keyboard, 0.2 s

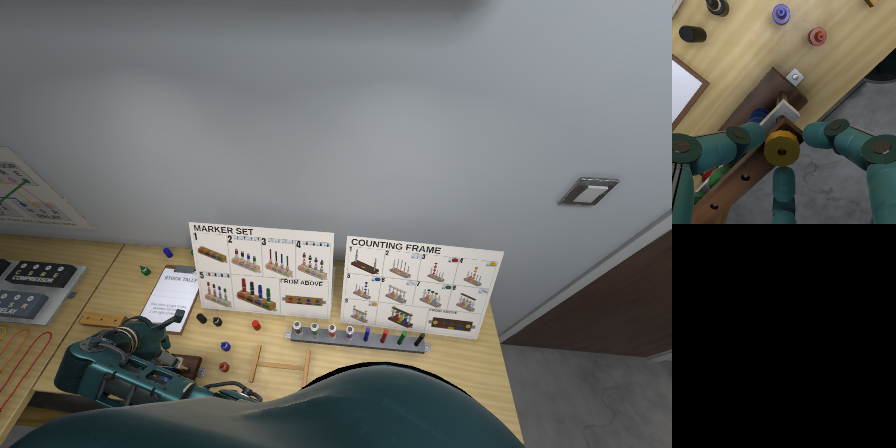R -416 752 183, 1 100 0, 12 -1 -99, 35, tips 0 -26 152, 22 13 152, -22 13 152. Base. Head 25 52. Camera 1706, 0 79 62, 100 0 0

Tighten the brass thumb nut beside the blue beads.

> q25
